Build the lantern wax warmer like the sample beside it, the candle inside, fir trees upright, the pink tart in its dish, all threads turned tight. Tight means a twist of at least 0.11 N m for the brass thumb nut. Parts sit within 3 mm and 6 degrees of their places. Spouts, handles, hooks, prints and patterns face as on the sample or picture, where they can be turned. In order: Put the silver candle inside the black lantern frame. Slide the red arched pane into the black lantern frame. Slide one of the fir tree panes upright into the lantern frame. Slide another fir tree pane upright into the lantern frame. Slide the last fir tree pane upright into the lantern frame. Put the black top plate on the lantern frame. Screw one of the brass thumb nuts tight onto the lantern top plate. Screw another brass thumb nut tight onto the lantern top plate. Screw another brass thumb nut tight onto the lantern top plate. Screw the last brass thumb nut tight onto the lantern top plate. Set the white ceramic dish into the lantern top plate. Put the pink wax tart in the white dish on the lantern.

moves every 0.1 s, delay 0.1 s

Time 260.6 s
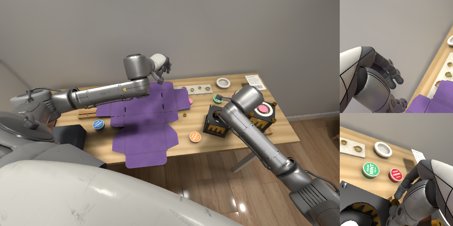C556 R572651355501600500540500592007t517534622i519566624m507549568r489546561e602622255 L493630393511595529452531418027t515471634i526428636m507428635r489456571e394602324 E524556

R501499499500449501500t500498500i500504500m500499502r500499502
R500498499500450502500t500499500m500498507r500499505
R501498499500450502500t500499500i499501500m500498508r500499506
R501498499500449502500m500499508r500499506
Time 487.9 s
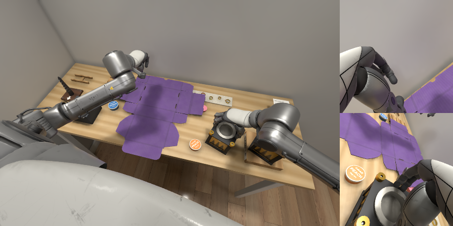C556 R559650328502600504428499569082t511502634i526599635m507600635r489546560e630604240 L470630400505595531467531411014t516471622i518428624m506453580r489456571e390612310 E524556

Rt500499500m500501500r500499506
Rt500501500m500498500r500499506
Rr500499505
hold
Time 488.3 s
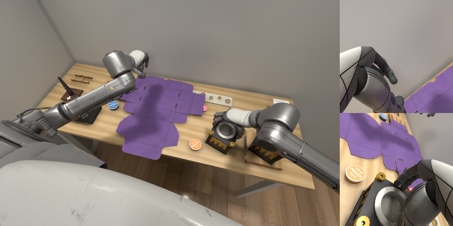C556 R559650328502600504428499569089t510498633i526603635m507604635r489544568e630604240 L470630400505595531467531411014t516471622i518428624m506453580r489456571e390612310 E524556

hold
R500488499
R500476499
R500473498
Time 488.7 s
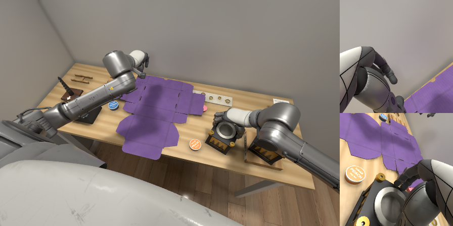C556 R559648328502600504428499569088t510499633i526603635m507603635r489544571e630603240 L470630400505595531467531411014t516471622i518428624m506453580r489456571e390612310 E524556

R500477498
R501486499
R500495499
hold
